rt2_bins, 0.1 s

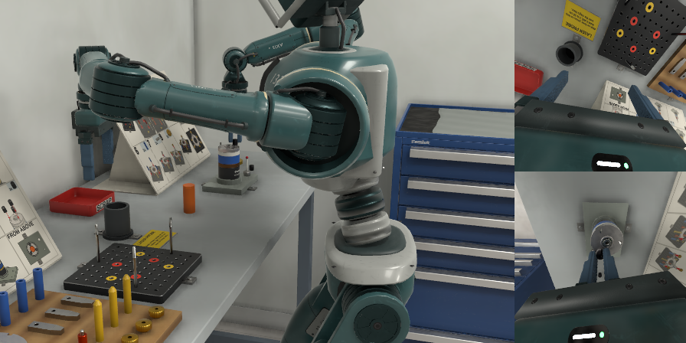R 272 -472 135, 0 0 -100, 100 6 0, 13. L 483 21 188, 0 0 -100, 0 100 0, 110. Base. Camera 28 1324 570, 10 -95 -28, -99 -10 1

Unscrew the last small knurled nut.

0 128 128 128 128 128 167 255 128 128 128 128 128 128 0 128 128 128
